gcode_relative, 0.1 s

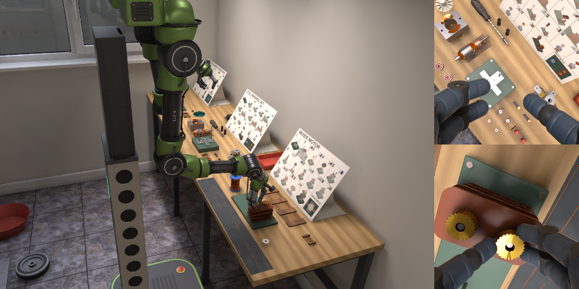R 434 -160 98, 0 0 -100, -88 -48 0, 18, tips 0 -17 144, 12 18 146, -12 19 146. L 437 545 404, 32 28 -91, 73 -68 5, 32, tips 0 25 145, 12 -24 147, -12 -24 147. Base. Camera -198 -1322 1074, 31 83 -47, 94 -34 3

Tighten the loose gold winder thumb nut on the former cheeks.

T1 G91 G1 X-0.3 Y-0.4 Z0.0 A0.0 B0.0 C5.3 S16.1
T1 M100 (thumb) 0.0 -3.0 1.0
T1 M100 (index) 0.0 2.5 1.0
T1 M100 (middle) 0.0 3.1 1.0
T2 G91 G1 X0.0 Y0.0 Z0.0 A0.0 B0.0 C0.0 S31.4
